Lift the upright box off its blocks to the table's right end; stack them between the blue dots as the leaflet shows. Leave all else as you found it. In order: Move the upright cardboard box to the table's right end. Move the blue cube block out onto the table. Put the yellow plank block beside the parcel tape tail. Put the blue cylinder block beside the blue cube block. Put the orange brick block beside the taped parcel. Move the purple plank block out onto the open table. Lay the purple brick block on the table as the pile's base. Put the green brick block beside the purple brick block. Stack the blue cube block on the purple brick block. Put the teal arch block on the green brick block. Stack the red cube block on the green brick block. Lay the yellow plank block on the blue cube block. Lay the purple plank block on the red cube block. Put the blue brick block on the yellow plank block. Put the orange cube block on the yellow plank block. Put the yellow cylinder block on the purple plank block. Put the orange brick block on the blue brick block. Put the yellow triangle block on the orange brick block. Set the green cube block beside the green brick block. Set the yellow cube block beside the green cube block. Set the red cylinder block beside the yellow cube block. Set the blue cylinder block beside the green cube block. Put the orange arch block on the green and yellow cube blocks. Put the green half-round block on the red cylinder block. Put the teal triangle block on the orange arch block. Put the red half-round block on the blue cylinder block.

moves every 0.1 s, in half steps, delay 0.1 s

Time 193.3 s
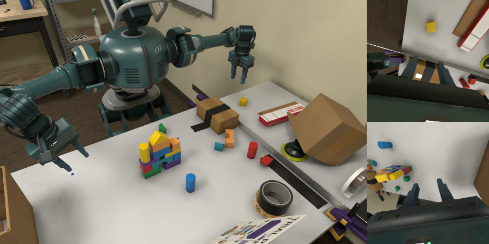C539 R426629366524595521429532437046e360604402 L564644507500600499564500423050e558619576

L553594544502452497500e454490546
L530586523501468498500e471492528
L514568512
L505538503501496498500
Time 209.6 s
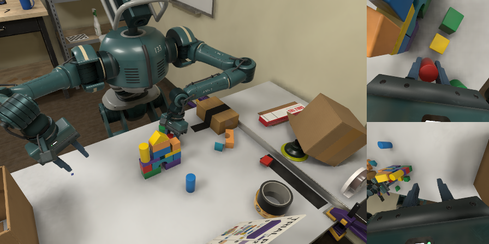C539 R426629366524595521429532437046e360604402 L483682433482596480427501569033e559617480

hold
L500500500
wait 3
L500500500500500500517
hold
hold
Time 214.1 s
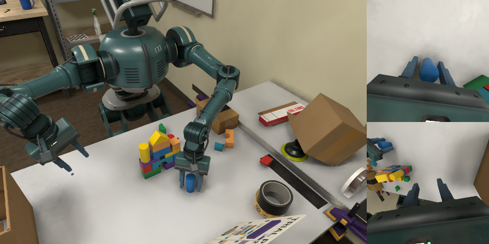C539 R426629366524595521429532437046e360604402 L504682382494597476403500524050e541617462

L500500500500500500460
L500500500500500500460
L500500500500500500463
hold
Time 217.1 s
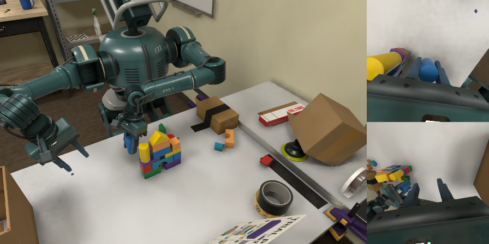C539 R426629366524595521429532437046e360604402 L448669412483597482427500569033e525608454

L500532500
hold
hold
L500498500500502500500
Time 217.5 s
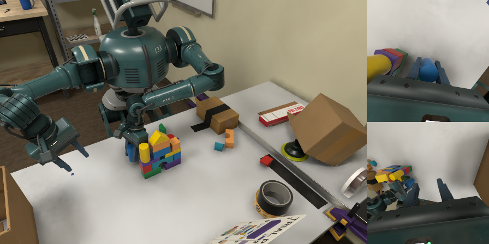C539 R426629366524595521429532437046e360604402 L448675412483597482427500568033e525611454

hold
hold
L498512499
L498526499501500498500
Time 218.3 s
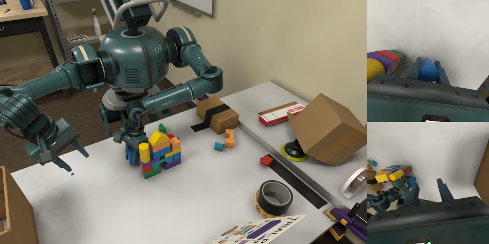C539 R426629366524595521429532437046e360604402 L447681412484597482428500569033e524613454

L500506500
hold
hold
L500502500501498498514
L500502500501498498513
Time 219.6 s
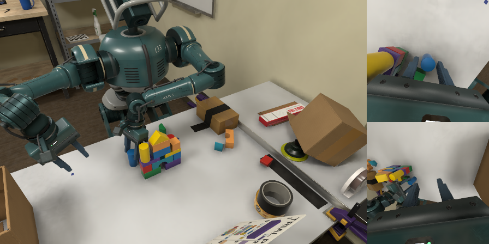C539 R426629366524595521429532437046e360604402 L449667413484597482427500568046e526604455

L523374509508472503500
L535374509510462502500
L556390517515452503500
L585412525517442504500
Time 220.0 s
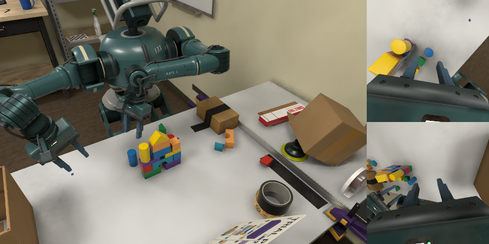C539 R426629366524595521429532437046e360604402 L455641415486598484414496551046e531591459

L609442532517436507500e579470555
L625468538517436507500e590482567
L630488541518438505500
L631500539517438504500
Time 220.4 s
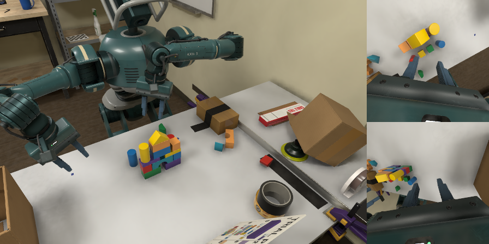C539 R426629366524595521429532437046e360604402 L477630422487599490401488507046e548587473

L629502538517438504500
L631502539518438505500
L630502541518440505500e562512589
L628502540515440506500e552510590
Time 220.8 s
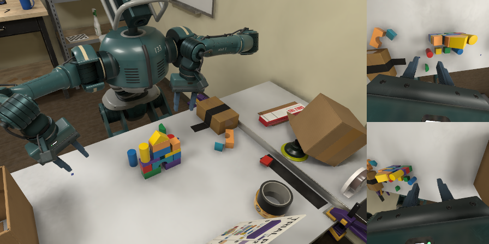C539 R425629366524595521429532437046e360604402 L501630429486599495406486468046e560589485

L629502538515440506500e545512587
L628502537515440506500e535514580
L626512536518438505500e528516575
L620528534518436505500
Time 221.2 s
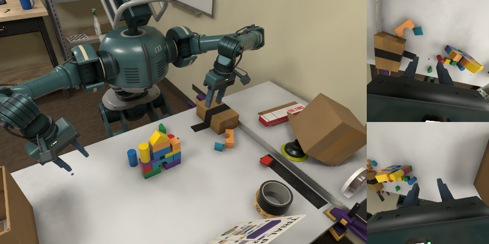C539 R426629366524595521429532437046e360604402 L532631438482598500434488426046e571593508

L605556531518438505500
L582590525517442504500
L553612515512450504500
L529618508510460502500
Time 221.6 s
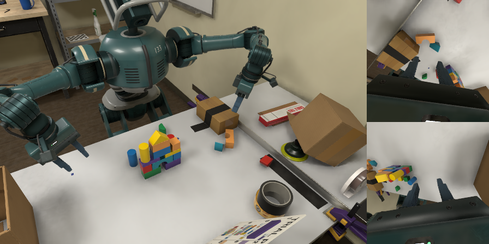C539 R426629366524595521429532437046e360604402 L550642444478597504468496405046e574599516

L510602507506474502500e504532508
L499578504504486501500e502522504
L496550502e501512506
L494522501
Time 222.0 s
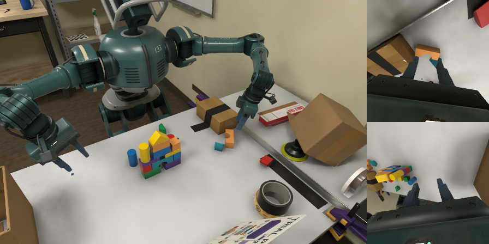C539 R425629366524595521429532437046e360604402 L554664445475597504489501401046e575607518

hold
hold
hold
L501500498500500500540
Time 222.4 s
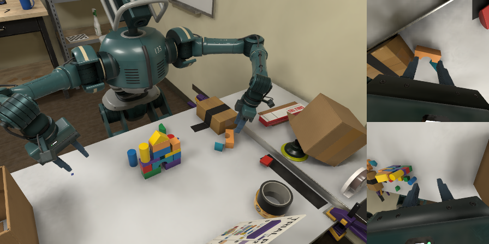C539 R426629366524595521429532437046e360605402 L553666446476597504489501401046e575607518

L500500500500500500540
L500500500500500500540
L500500500500500500539
hold
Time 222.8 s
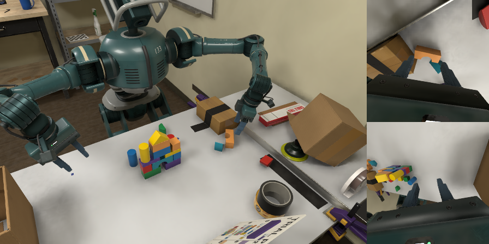C539 R426629366524595521429532437046e360605402 L553666445476597504489501401077e575607518

hold
hold
hold
L497514501
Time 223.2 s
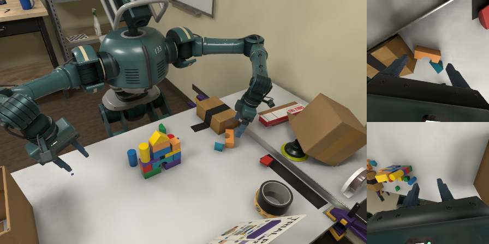C539 R426629366524595521429532437046e360605402 L553666445476597504489501401098e575607518

L493538500499498497500
L488558499
L486564500
L486558500
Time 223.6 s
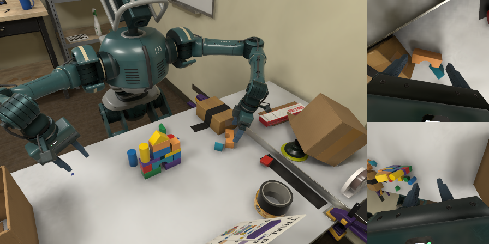C539 R425629366524595521429532437046e360605402 L551676445477597504489502401098e575610517

L489544502
L492526502
L497512501
hold
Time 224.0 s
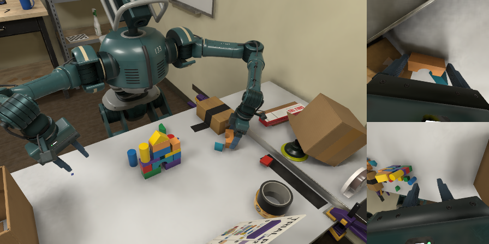C539 R426629366524595521429532437046e360605402 L549682446477597504489501401098e575613517

hold
hold
R500500500500500500504 L500500500501500498460
L500500500501500498460
L500500500500500500460
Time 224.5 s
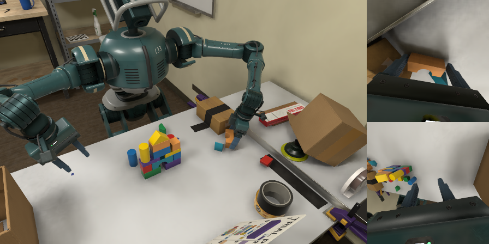C539 R425629366524595521429532437050e360605402 L550682446477597504489502401088e575613516

L500500500500500500460
L500500500500500500490
L500500500500500500490
R511496512502498497500 L499490502500500500490
R529486532507494493500 L499472502
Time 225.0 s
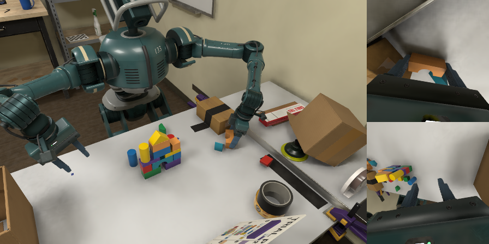C539 R426629366524595521429532437050e360605402 L550682446477597504489502401085e575613517

R552476558512488486500 L499448502
R574466580518482478500e513494492 L499424502e499466504
R585460595523478474500 L493410500499506497500
R589456600524476473500 L478404497496518495500
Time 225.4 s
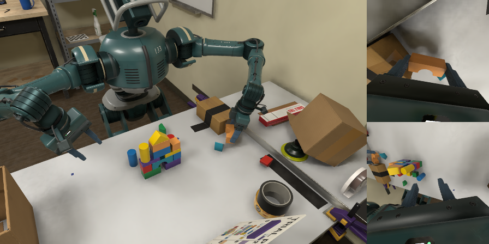C539 R438624379532589533440546435050e363604400 L549670446478597504489501401085e575607518

R590458601524476473500 L453414494490536493500
R589456600524478473500 L431428491484552489500
R590454601524478473500e545500480 L416438488480564486500
R589454600524478473500e550498481 L414442484479568485500e487464459
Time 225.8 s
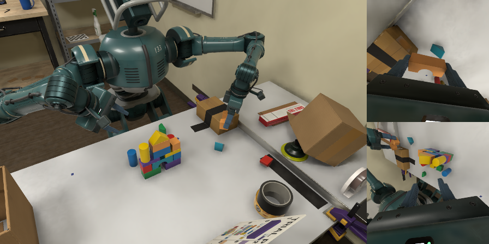C539 R454616398540576550459564435050e369605397 L540654445484599501467496406085e575602515

R587460599523478474500e555504480 L414442484479568485500
R583472599520482478500e557510481 L411442485479566485500
R568492584514488483500e546514486 L411442485480566486500
R548510565510492490500e533512491 L409440483477568487500
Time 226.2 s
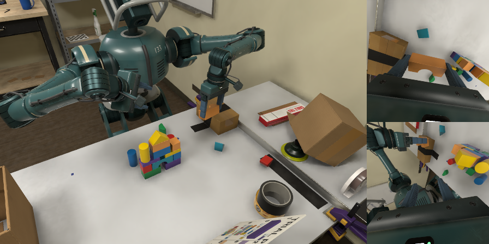C539 R472608418543560567481579442050e380605393 L522642441493599492426489434085e571594506

R525514537 L409440483477568487500
R511508515 L409440483477566487500
L410440482480566486500
R500502500 L412444483480564486500
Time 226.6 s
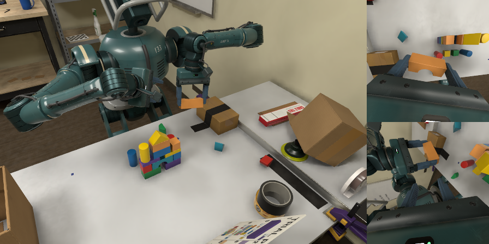C539 R478610428543555571486582445050e385607392 L503629438496598478403491479085e565586495

L425452485482554487500
L445464491486540493500
L466476493492524497500
L485490497496510499500
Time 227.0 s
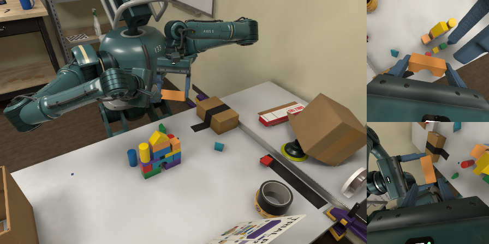C539 R478610428543555571486582445050e385607392 L487619435494595468402500518085e557581486

hold
L502500501500500500500
hold
hold
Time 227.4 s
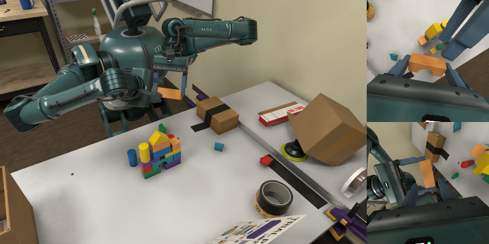C539 R478610428543555571486582445050e385607392 L485618435493594467403501523085e556580485

hold
R510516517502502497500
R519532533505504496500
R525538541
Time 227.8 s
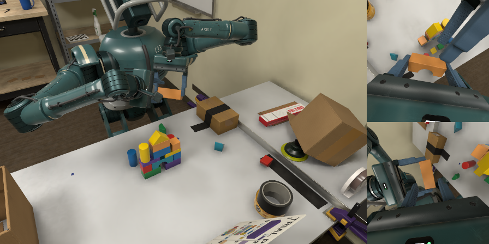C539 R480613431545553572487583446050e385609391 L485618435493594467403501523085e556580485

R526532543503500499500
R523526538
R516520526
R508510513
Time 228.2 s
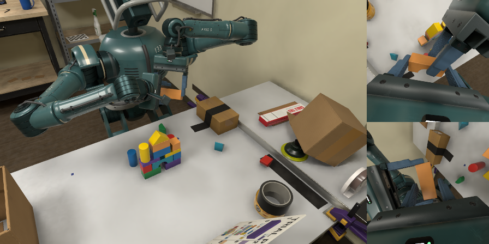C539 R485619438545552572487584447050e388611391 L485618435493594467403501523085e556580485

hold
R500500500
hold
R500500500500500500460
R500500500500500500460
R500500500500500500460
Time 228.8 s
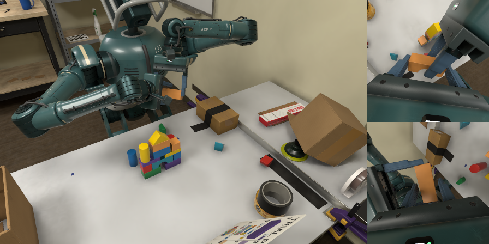C539 R485619439545552572487584447045e389612391 L485618435493594467403501523085e556580485

R500500500500500500460
L500500500
hold
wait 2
L500500500500500500514
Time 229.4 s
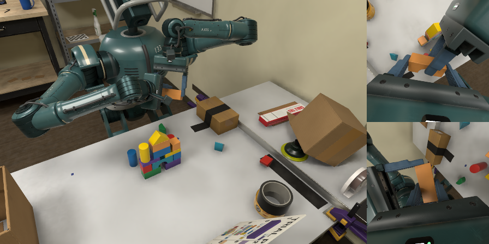C539 R485619439545552572487584447034e389612391 L485618435493594467403501523085e556580485

L500500500500500500512
hold
hold
L501486506
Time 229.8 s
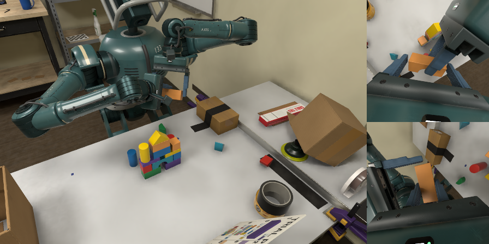C539 R485619439545552572487584447034e389612391 L485618435493594467403501523097e556580485

L503460514
L520446524502496501500e507476532
L548450529505490506500
L578478527511482512500
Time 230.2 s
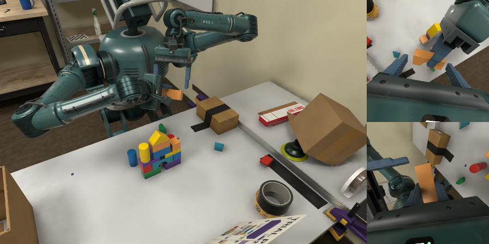C539 R485619439545552572487584447034e389612391 L488610438493594468402500521097e557577488

L604512521516474516500
R498504499494496498500 L618538516519470518500
R492512497483488496500 L623546515519470518500
R484522491469478496500e508482498 L623546515518470520500e539554581
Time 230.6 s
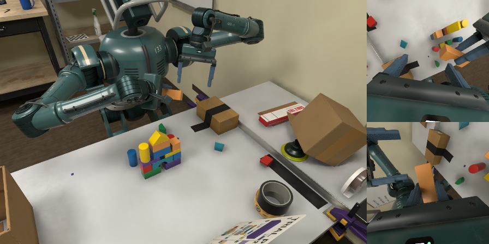C539 R485620439543555571490581442034e389611391 L514614443485596478401485499097e570589506

R474532485456470494500e510474500 L622544514518470520500
R464536478447464492500 L621544511517470517500
R456536472444460493500 L619544511517470517500
R453530465442458492500 L604536511514474515500
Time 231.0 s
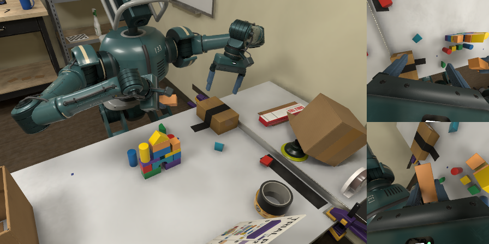C539 R479626435533574559508561421034e390608391 L536623445477596485406474478097e574596518

R452522464442458492500 L579526509512480511500
R456530465444462493500 L545516505508488506500
R461556465446464494500 L519508501
R472586473455468495500e476512503
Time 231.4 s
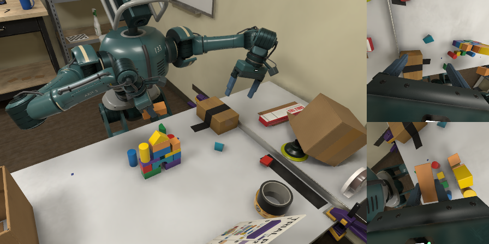C539 R469635427523593530539519410034e386605391 L551628447471595489412469464097e575601523

R483608483466476496500
R492614490478484497500
R496610495487490498500
R498590496491494499500
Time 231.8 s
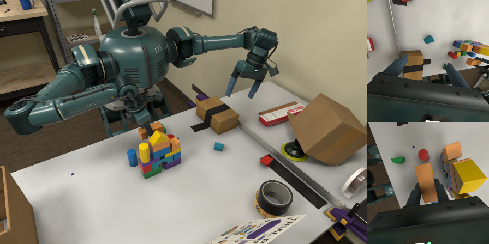C539 R466658425522596515551502414034e383613392 L551628447472595489412470464097e575601523

R498568499
R500540500
R500518500
hold
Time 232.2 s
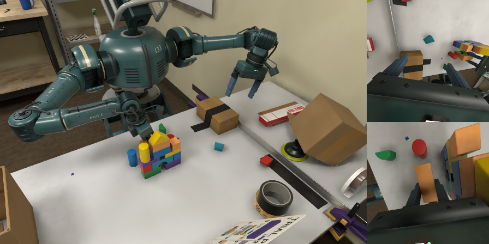C539 R466668424523596514552500415034e383617392 L551628447472595489412470464097e575601523

hold
hold
R499516502
R499532502499500502500
R499532502
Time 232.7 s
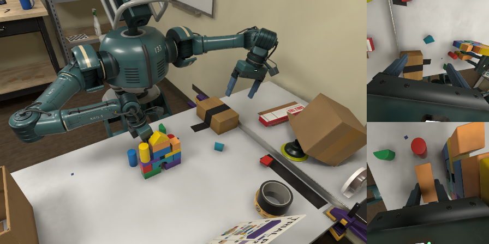C539 R466671425522597513552500415034e383619392 L550628447472595489412470465097e575601523

R500520500
R500510500
hold
R500502500
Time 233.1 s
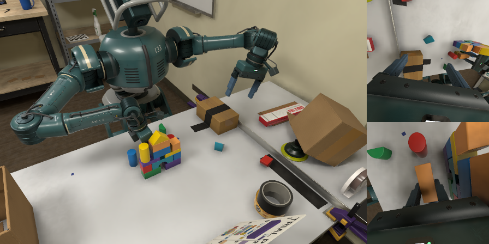C539 R466673425522597513552500415034e383620392 L550628447472595489412470465097e575601523

hold
R500502500500500500514 L500500500500500500467
R500502500500500500513
hold
hold
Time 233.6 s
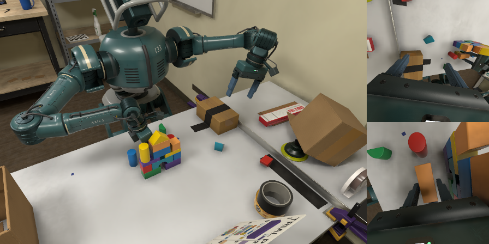C539 R466674425522596514552500415047e383620393 L550628447472595489412470465086e575601523

hold
hold
R500496500 L497502501500502500500
R497476498e498478499 L475510505501514496500
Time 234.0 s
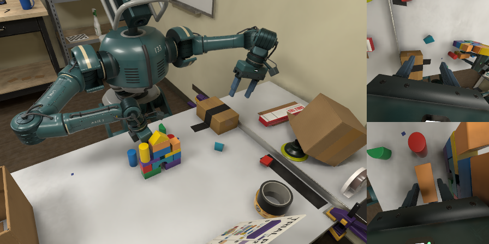C539 R466674425522597514552500415047e383620393 L550628447472595489412470465064e575601523

R492448494e493470500 L447520510503528492500
R487416491500504500500e487458501 L415532514506544487500
R485394490503508502500e488450499 L393542518506556485500
R487376486505516503500e496444502 L383546521507562483500
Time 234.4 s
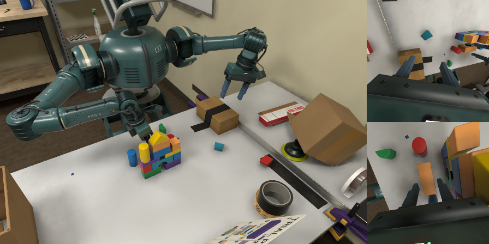C539 R465664424522597513551500414047e381615392 L540632448475597496405475481064e575601520

R489370480508524506500e495442504 L383546521507564483500e482492417
R476378461510536507500 L381548520508564481500e472486403
R458398437513546509500 L381546520508564481500
R441434413516556509500 L383546518509564484500
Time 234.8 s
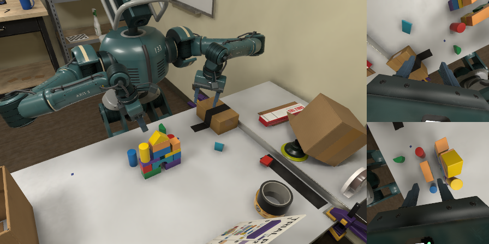C539 R460635417521597514532507405047e376601394 L513643453492599510405489530064e569599497

R430470398518560510500 L384546517509564484500
R424492389519562511500 L384544517507564483500
R422498385518562510500 L385546515507564483500
R423502386516560511500 L393552514507560486500
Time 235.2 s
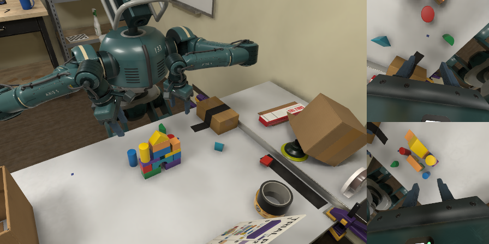C539 R448629399521596517495519402047e366602398 L491651457509598515424497565064e556599477

R425502390516560511500e471500517 L408558514506552487500
R429500395516564511500 L443558512504536491500
R435498404516566511500 L477552508501518496500
R458500434514554512500 L498532503500506500500
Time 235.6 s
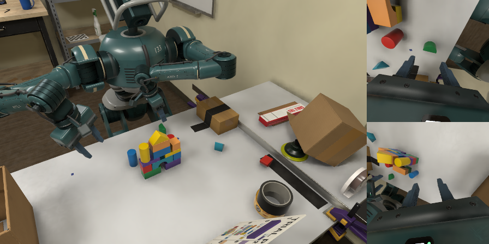C539 R430628374523595520447530421047e360603402 L472664460525596513454500589064e533604458

R477502462510538510500
R490502483504520505500
R497502493
hold
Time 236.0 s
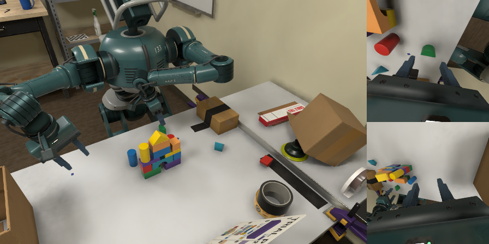C539 R425628366523595521428531438047e360603402 L472667460525596513456500590064e533605458

hold
hold
hold
L505526503497496505500
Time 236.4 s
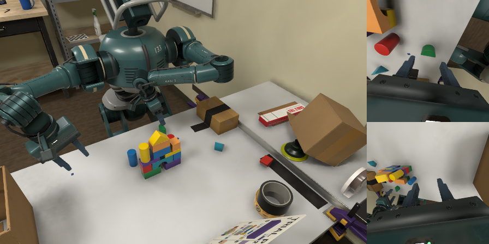C539 R426629366523595521428531437047e360603402 L472667460525596513455500590064e533605458

L509550508494494508500
L512564511497496508500
L512560508499498504500e513524506
L509550504e507520505
